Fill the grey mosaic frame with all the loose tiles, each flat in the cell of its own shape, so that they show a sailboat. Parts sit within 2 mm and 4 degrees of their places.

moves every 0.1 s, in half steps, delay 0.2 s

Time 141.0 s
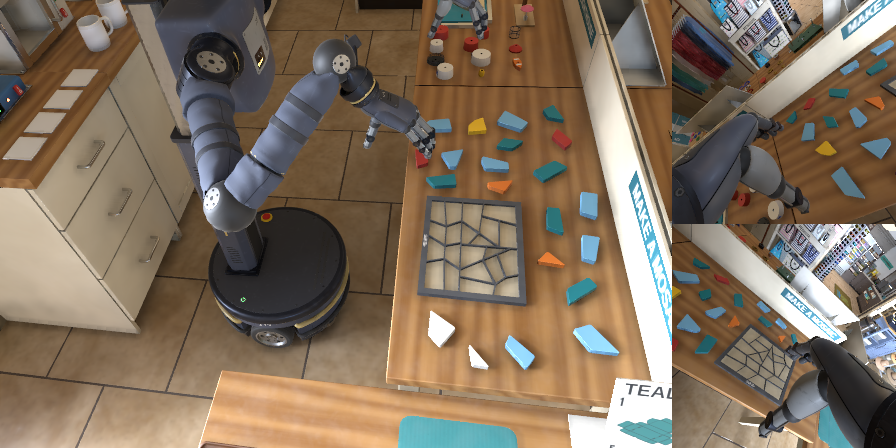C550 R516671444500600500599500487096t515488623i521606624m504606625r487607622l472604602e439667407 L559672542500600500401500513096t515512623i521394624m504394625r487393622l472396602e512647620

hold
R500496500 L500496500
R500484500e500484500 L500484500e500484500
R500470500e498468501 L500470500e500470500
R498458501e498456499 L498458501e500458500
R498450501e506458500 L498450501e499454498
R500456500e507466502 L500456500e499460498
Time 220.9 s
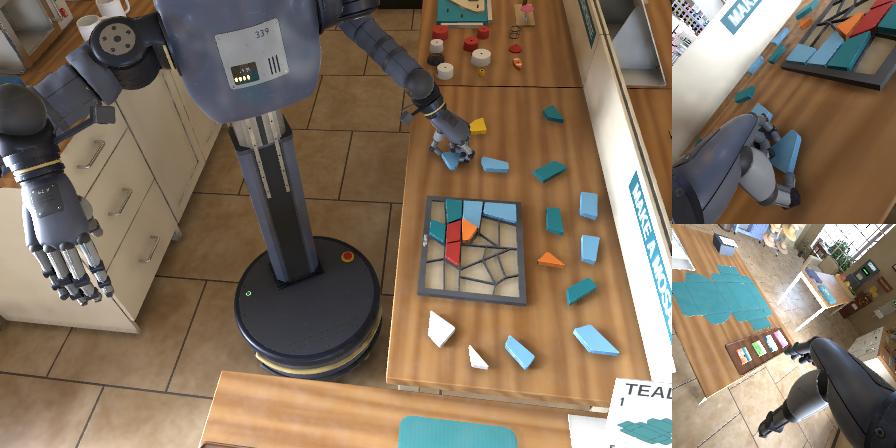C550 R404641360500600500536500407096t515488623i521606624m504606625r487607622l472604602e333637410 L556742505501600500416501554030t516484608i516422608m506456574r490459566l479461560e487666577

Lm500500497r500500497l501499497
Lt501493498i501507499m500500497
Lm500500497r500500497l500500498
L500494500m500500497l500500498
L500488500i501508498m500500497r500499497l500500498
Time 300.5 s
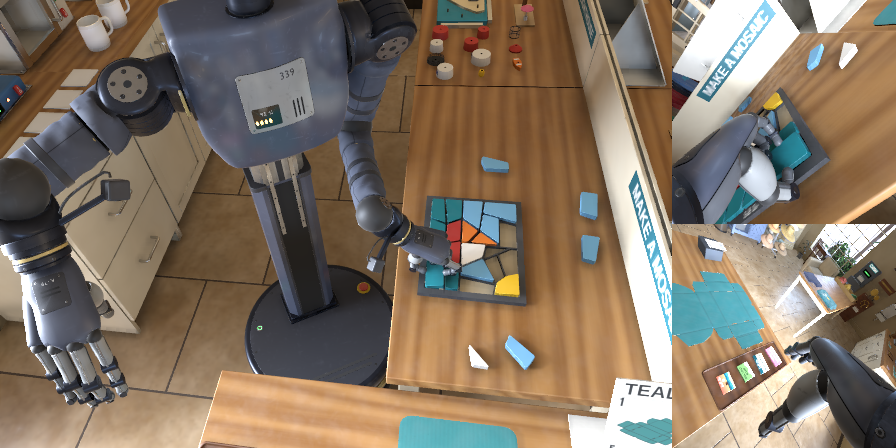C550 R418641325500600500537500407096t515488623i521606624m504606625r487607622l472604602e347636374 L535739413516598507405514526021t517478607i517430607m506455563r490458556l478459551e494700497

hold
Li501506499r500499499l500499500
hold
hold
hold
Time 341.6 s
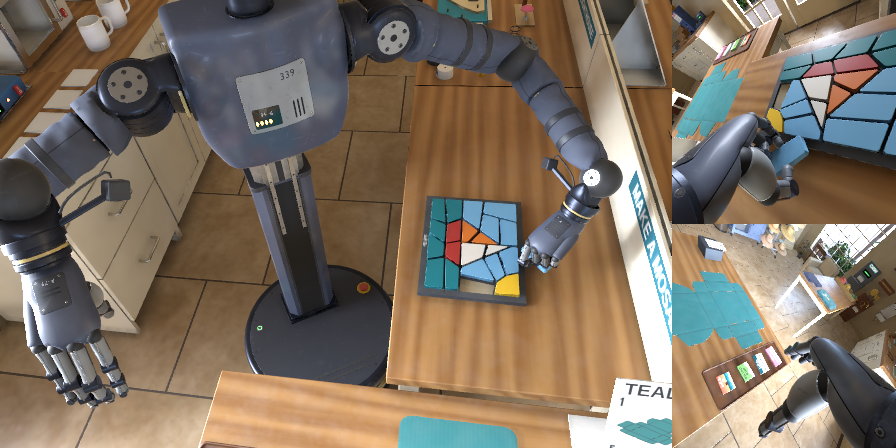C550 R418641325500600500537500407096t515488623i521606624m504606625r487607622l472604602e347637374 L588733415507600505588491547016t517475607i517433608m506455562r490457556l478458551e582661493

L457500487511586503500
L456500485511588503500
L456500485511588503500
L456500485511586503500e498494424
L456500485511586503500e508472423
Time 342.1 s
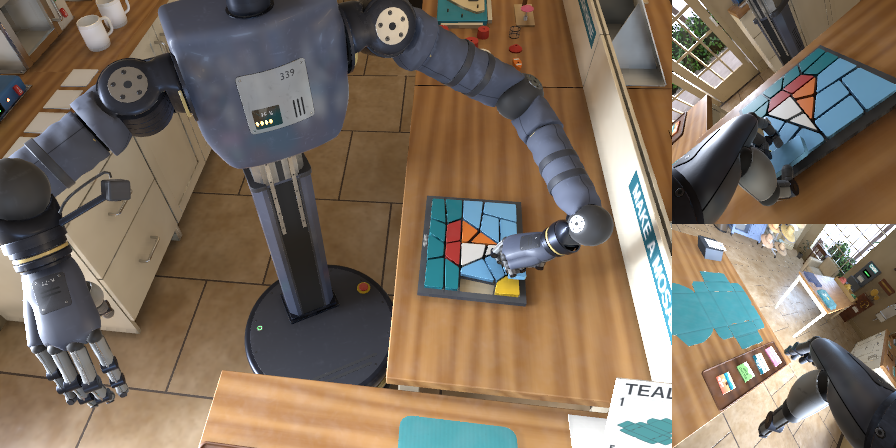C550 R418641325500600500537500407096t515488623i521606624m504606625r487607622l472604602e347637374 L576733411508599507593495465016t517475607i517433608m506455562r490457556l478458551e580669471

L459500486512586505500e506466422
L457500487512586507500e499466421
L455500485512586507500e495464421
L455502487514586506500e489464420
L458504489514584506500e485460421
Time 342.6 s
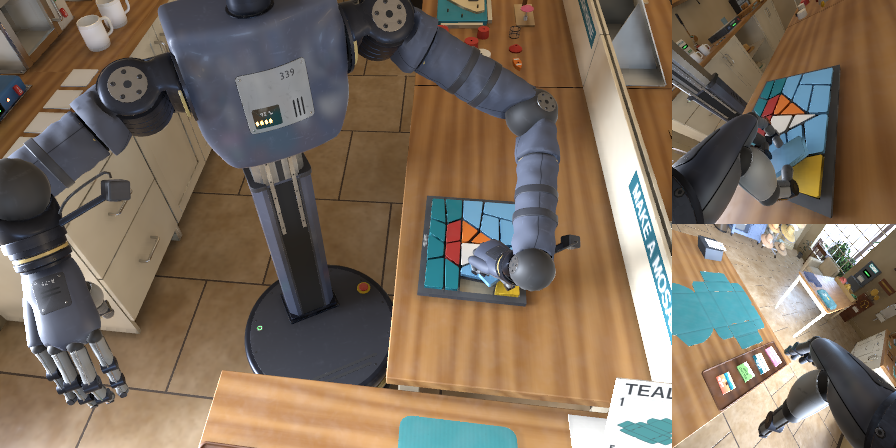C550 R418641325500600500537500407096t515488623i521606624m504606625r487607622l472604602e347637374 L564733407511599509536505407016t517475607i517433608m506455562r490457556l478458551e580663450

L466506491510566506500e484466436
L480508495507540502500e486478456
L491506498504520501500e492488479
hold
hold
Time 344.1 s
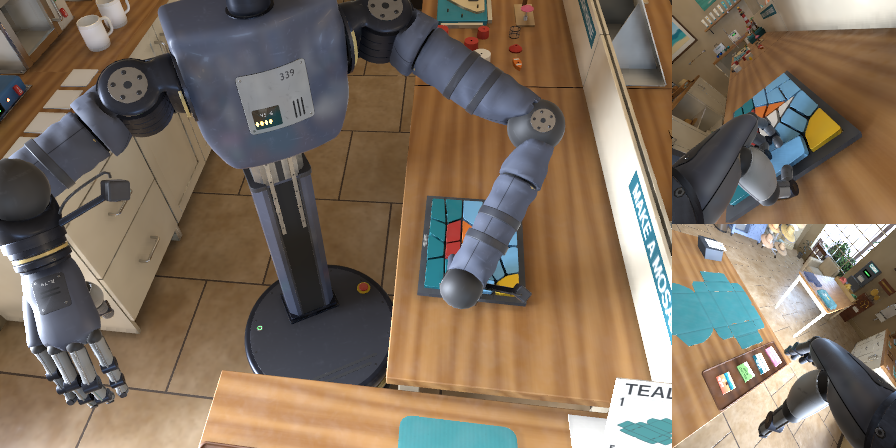C550 R418641325500600500537500407096t515488623i521606624m504606625r487607622l472604602e347637374 L555739404511599510474513404016t517475607i517433608m506455562r490457556l478458551e575653429

Lt499497499i501504499
Lt499500500i500501500
Lt500502500i500499500
Lt500503501i500497500
Lt500505501i500496500
Lt499506500i499492500m500501503r500501502l500501501
Li499493499m500501506r501503503l501503503
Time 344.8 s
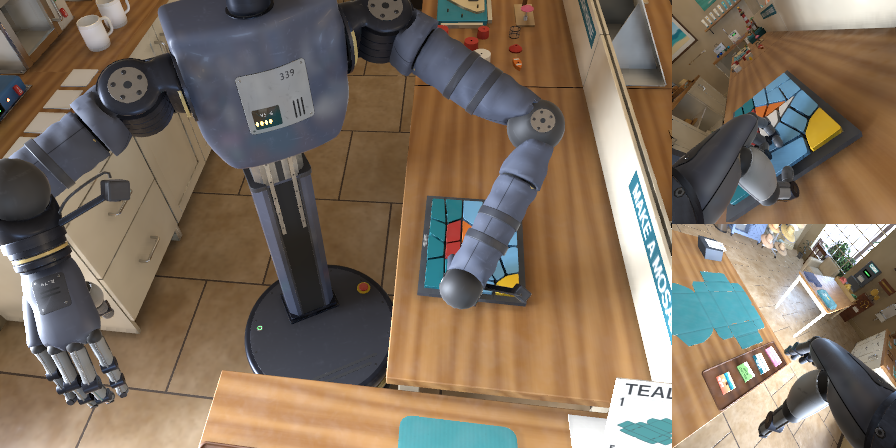C550 R418641325500600500537500407096t515488623i521606624m504606625r487607622l472604602e347637374 L554739404511599510474513404020t517477607i517431608m506455562r490457556l478458551e575653429

Lr500502506l500501504
Lt500501499m500500506r500501504l501501503
Lm500500505r500500503l501501505
L500498500i500501500m500501505r500500502l501501504
L500494500r500500502l500500504
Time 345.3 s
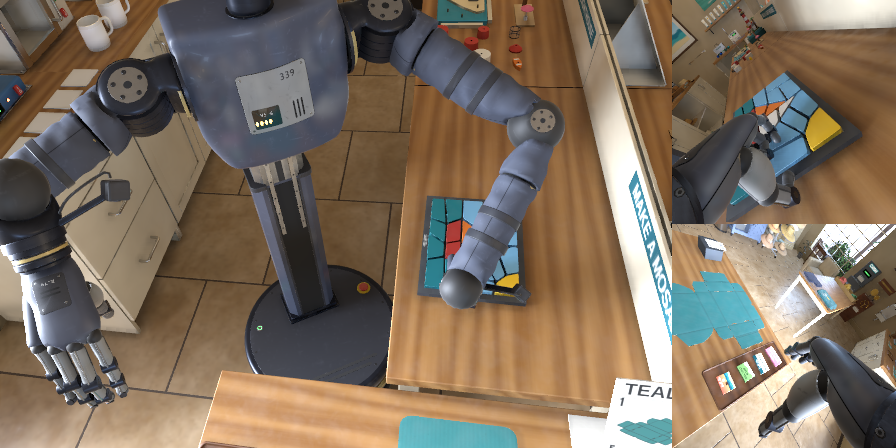C550 R418641325500600500537500407096t515488623i521606624m504606625r487607622l472604602e347637374 L554739404511599510474513404028t516483607i516423607m506456570r490460561l478460555e575653429

L500488500r500500502l500500502
L501482502m500500501r500500502
L495464504498500501500r500500502e510472497
L482436509e518446497
L462420521497500503500r500500501e520432497
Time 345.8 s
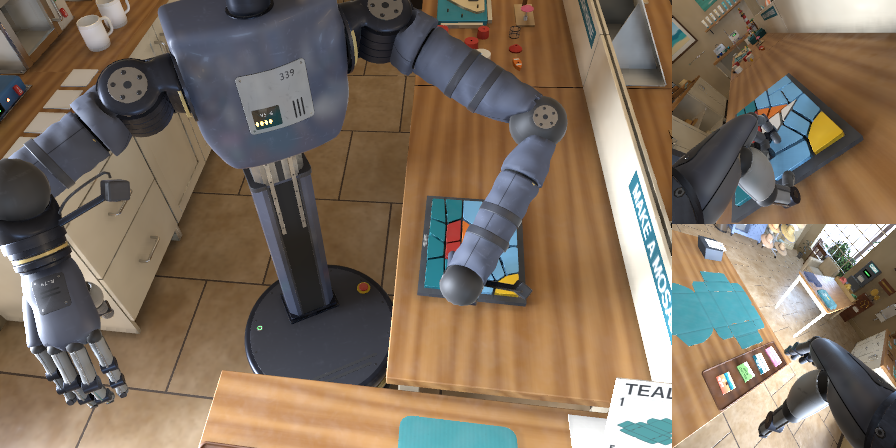C550 R418641325500600500537500407096t515488623i521606624m504606625r487607622l472604602e347637374 L554735404511599510474512404027t516483606i516424607m506457574r490460565l479461559e576652430

L437422536495500505500e518448503
L423430544496500507500e512470507
L419438545494498510500e505484505
L419452545494498510500e499490496
L419468545494500508500e492502488
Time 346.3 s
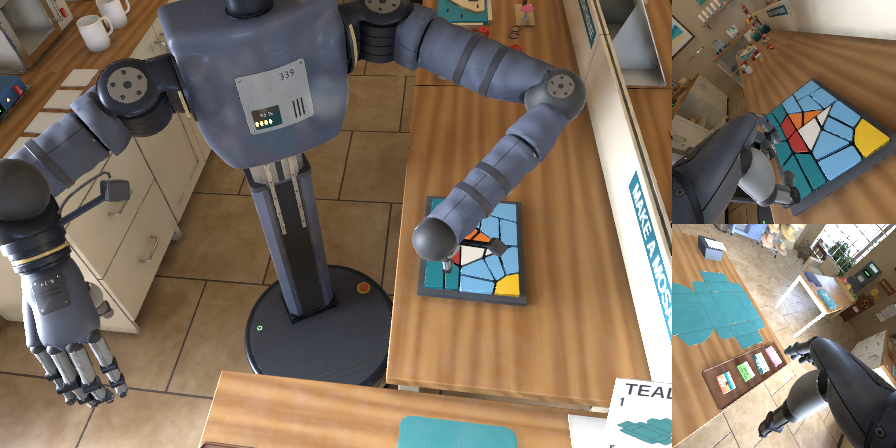C550 R418641325500600500537500407096t515488623i521606624m504606625r487607622l472604602e347637374 L539715412507600505473506404027t516483606i516424607m506457574r490460566l479461560e581638430

L430480538496500507500
L453492525498500507500
L475500513
hold
L498500501
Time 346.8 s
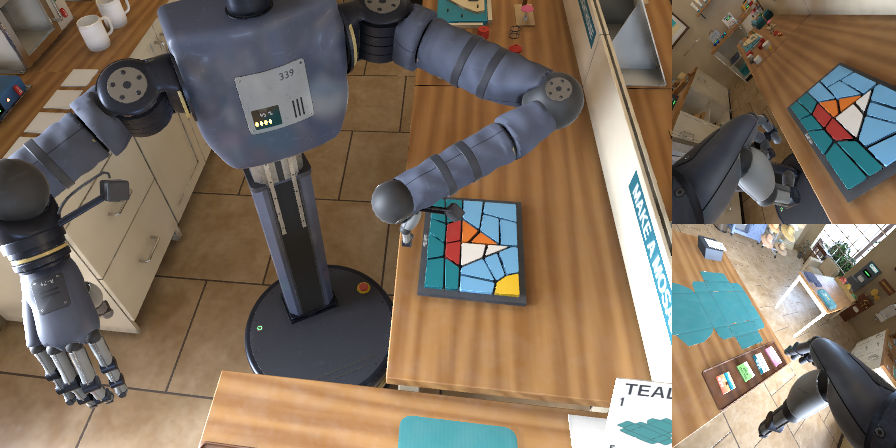C550 R418641325500600500537500407096t515488623i521606624m504606625r487607622l472604602e347637374 L521709421500600500473500404027t516483606i516424607m506457574r490460566l479461560e579639428

hold
hold
hold
hold
hold
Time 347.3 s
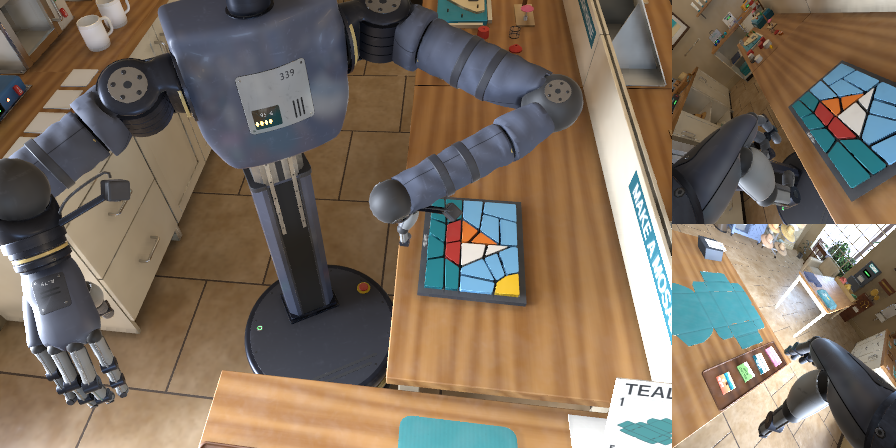C550 R418641325500600500537500407096t515488623i521606624m504606625r487607622l472604602e347637374 L521709421500600500473500404027t516483606i516424607m506457574r490460566l479461560e579639427

hold
hold
hold
hold
hold
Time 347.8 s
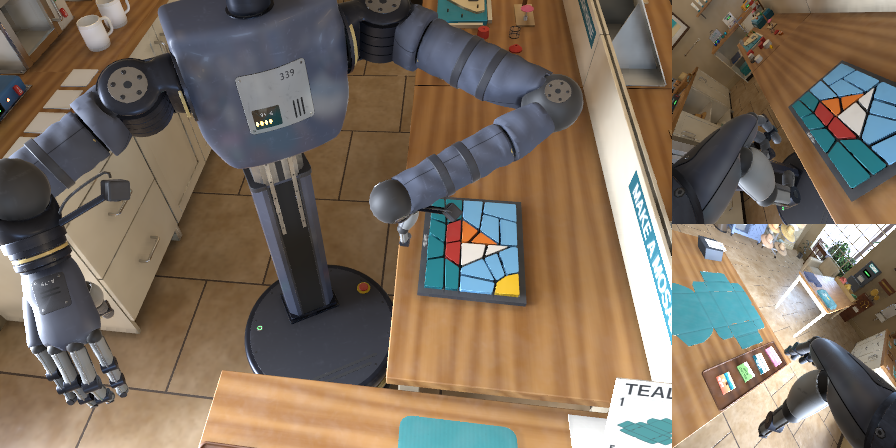C550 R418641325500600500537500407096t515488623i521606624m504606625r487607622l472604602e347637374 L521709421500600500473500404027t516483606i516424607m506457574r490460566l479461560e579639427

done
